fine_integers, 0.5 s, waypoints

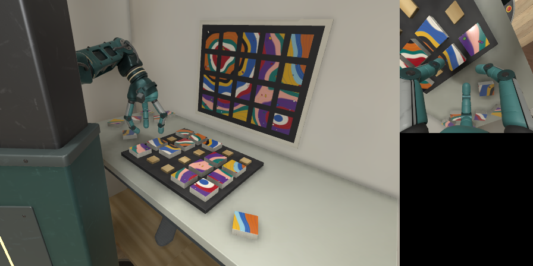R 254 -129 915, -3 -3 -100, 38 92 -4, 60, tips 0 -56 152, 26 15 153, -25 15 152. Base. Camera -405 -261 1194, 91 -7 -41, -5 -100 6
25372,-12917,91481,-6073,-30589,601,5957,0,-5580,15245,2550,1472,15276,-2513,1451,15247,0,0,0

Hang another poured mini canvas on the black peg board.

31063,-5949,89261,-3559,-31174,61,5925,0,-5587,15242,2541,1467,15281,-2503,1445,15252,-3,0,3
